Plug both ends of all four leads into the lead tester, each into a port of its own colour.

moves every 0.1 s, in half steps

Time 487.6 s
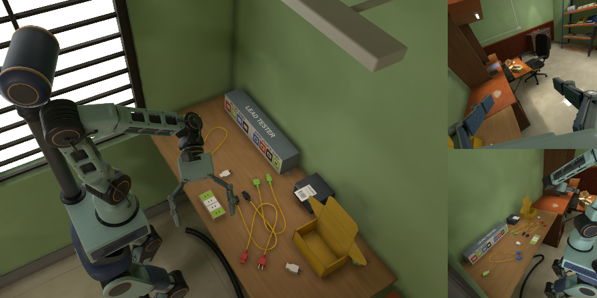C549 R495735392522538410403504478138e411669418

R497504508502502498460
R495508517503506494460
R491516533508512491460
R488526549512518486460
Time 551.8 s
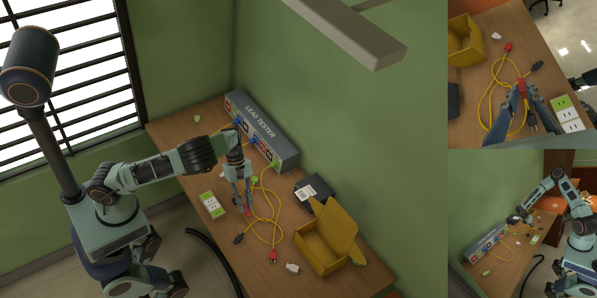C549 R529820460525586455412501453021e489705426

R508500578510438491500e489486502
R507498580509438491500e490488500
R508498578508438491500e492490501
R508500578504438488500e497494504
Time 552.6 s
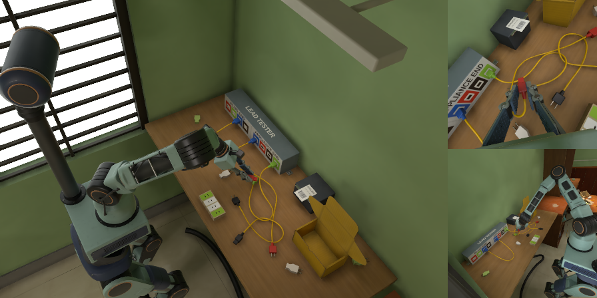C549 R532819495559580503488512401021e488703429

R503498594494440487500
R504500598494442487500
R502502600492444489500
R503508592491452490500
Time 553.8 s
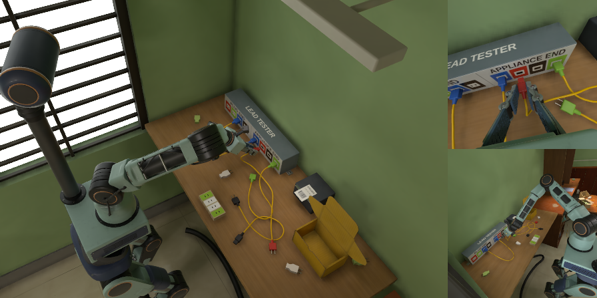C549 R537826532557575534551500414021e495714444

R500500500
hold
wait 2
R506498503
R511498506
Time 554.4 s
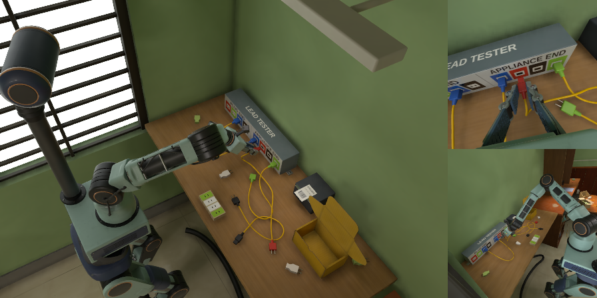C549 R538825532557575534551500414021e495714444

R513498508498498500500
R513498508
R513498508
R511500506
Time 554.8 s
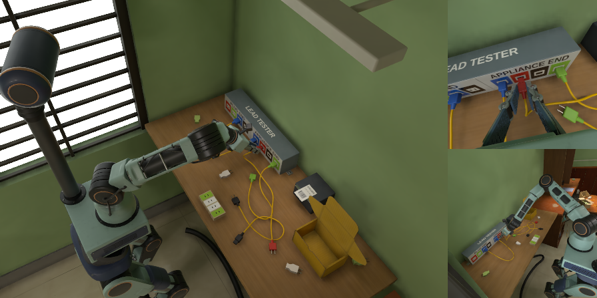C549 R540825534557575534552499414021e495714445

R509500506
R509500506
R511498506
R512496504
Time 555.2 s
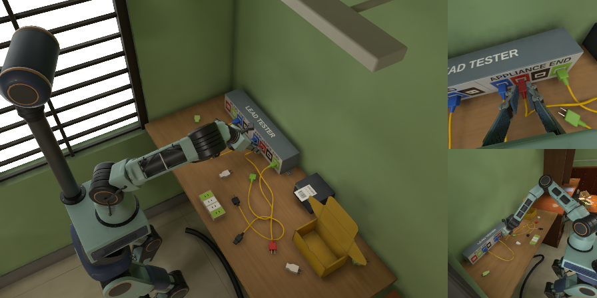C549 R542825535556575533552499415021e495714446

R510498504
hold
hold
hold
hold
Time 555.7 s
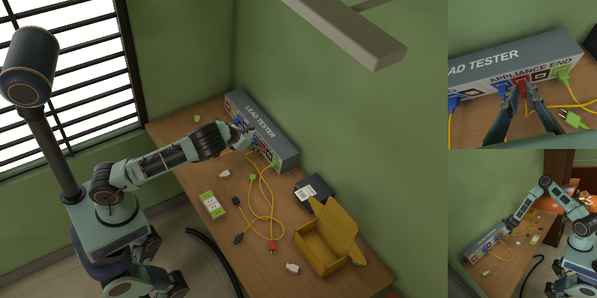C549 R542825535557575533552499415021e495715447

R508498503503502496500
R513498506
R517496507503500496500
R521496507503500494500
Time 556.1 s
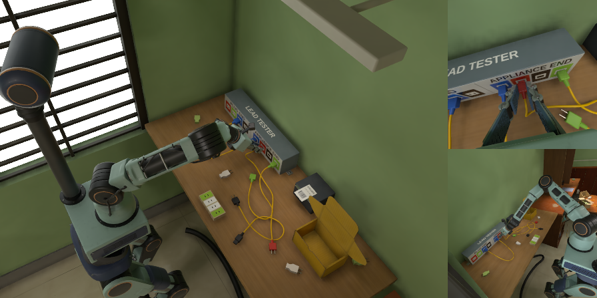C549 R543825535557575534552499414021e495715447

R523496510
R527494510e508514499
R530494513503500492500
R531494511
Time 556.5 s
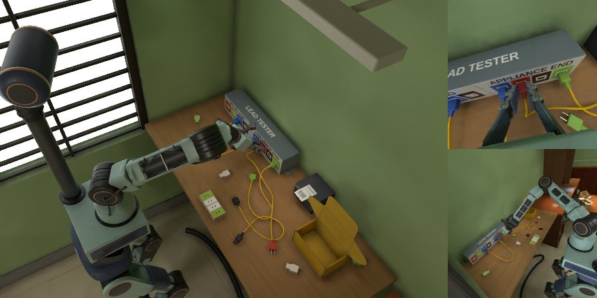C549 R544826536557575534552499414021e496716447

R532492513504502490500
R536492514
R542492517
R546492518506502489500
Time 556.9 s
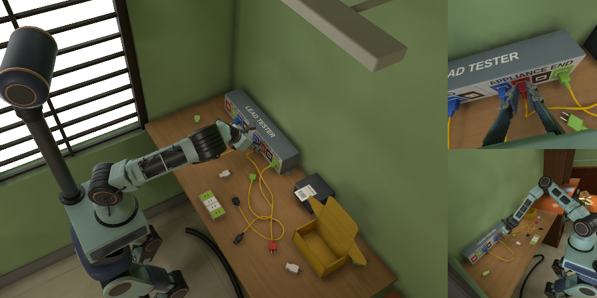C549 R544825536557575534551499414021e496716447

R504506503500500500500
hold
R504506503500500500500
hold
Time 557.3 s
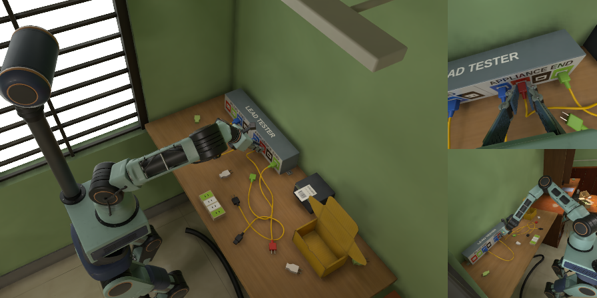C549 R544825536557575533551499414021e496716447

hold
hold
R502502500
hold
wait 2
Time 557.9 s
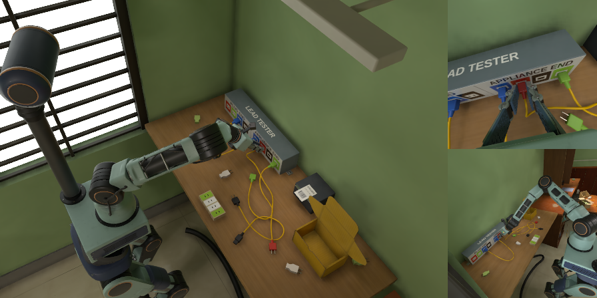C549 R544825536557575533551499414021e496716447

hold
R500500500
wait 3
R500500500500500500523
hold
hold
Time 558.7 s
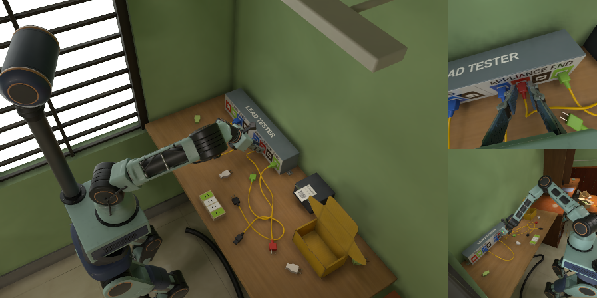C549 R544825536557575533551499414032e495716447

hold
hold
hold
hold
R496496497
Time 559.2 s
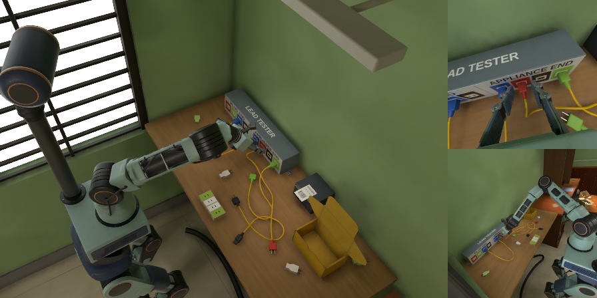C549 R544825536557575533551499414044e495716447

R491486492500498500500
R486470484500496500500
R484460471498490500500
R488458451496476499500
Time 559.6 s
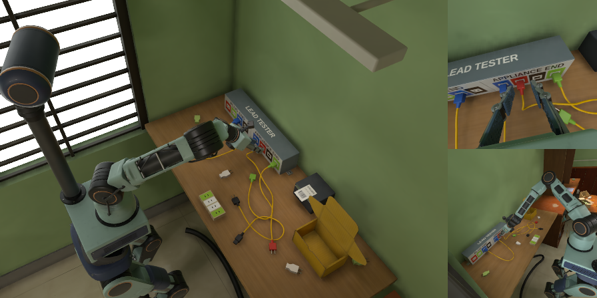C549 R541819531555575536557498418044e492709442

R489466431496464501500
R487482415498454502500
R483498406500448502500
R481510406502446502500
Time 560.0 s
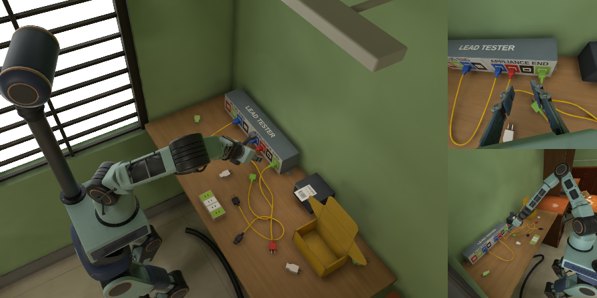C549 R538815512539576552581497442044e484700423

R483518408502446502500
R488528413504452503500
R494536426506462503500
R501542454504476501500
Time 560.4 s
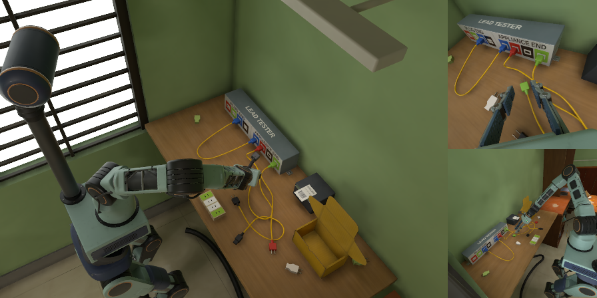C549 R535822495519575564596500471044e482704406

R504542478502488500500
R503532494
R502520502
R501510504
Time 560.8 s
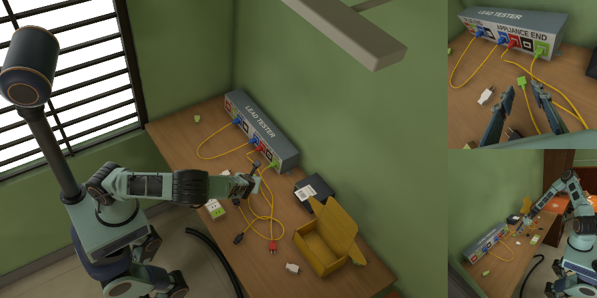C549 R535828494517574565597500475044e486711403

hold
hold
R502508502500498500491
R501518504
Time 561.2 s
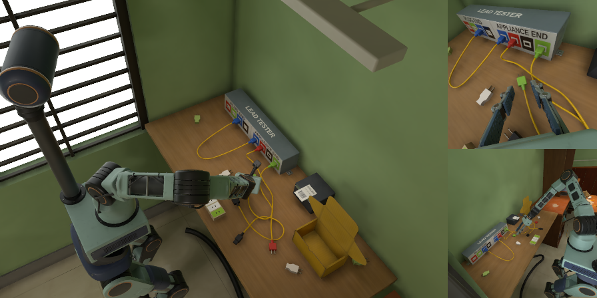C549 R536829495516574565597500475042e487712403

R503524505498496500500
R503526509498496500500
R503520517
R507512521
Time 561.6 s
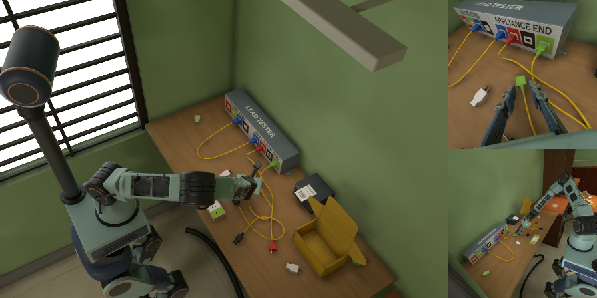C549 R537834497515575565597500477035e490716405

R505506521500500500500
R505502521
R506502515
R502502511
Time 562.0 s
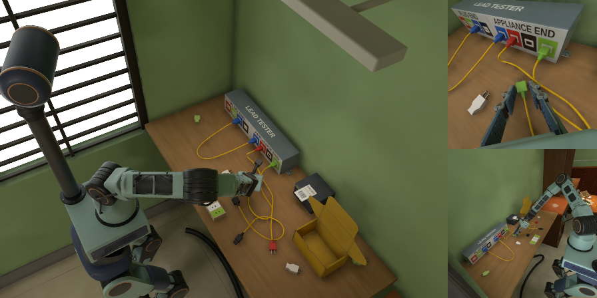C549 R538835501515575565597500477035e492717409

R501500506
hold
hold
hold
R500500500500500498465
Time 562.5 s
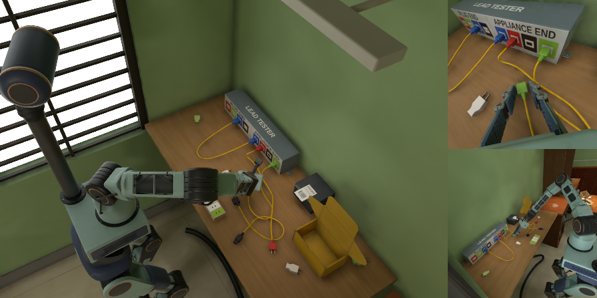C549 R538835502515575565597500477035e492717409

hold
hold
hold
hold
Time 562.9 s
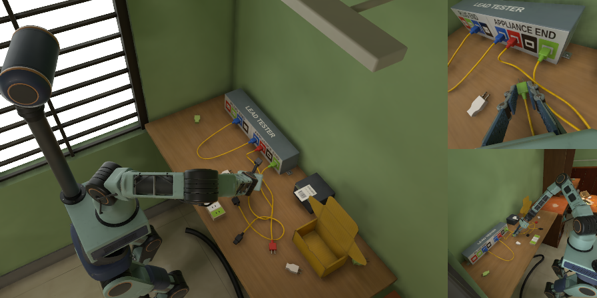C549 R538835502516575565597499477026e492718409

hold
R496496497500498500500
R491490492
R485478481500492500500
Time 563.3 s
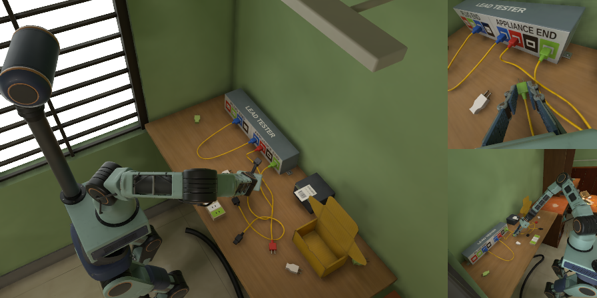C549 R536833500515575565598499479026e491717408

R477464470500480502500
R470458459500466502500
R470454450498450500500
R471458445498442500500
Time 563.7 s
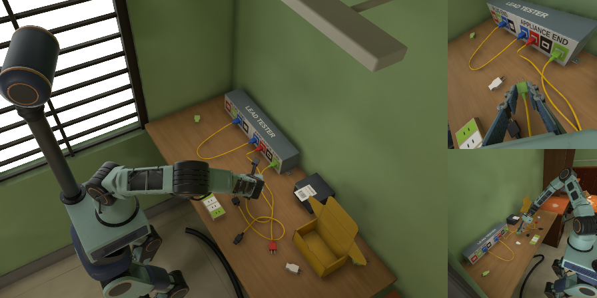C549 R530824491496575566600499508026e486708408

R471468441498438500500
R476476437500438500500
R480482438500438502500
R484488439498436502500e523532506
